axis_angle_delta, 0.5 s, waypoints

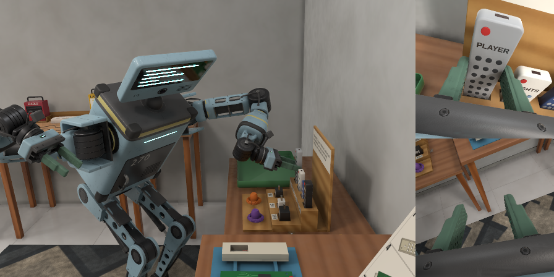R 336 -449 320, 73 32 -60, 40 -92 1, 50. L 635 275 143, 77 54 -34, 57 -82 0, 42. Base. Camera 1185 -879 643, -62 73 -29, 77 63 -5

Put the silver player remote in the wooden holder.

left position: 0.0 0.0 -2.7; gripper: 3.0
base: 0.0 0.0 0.0
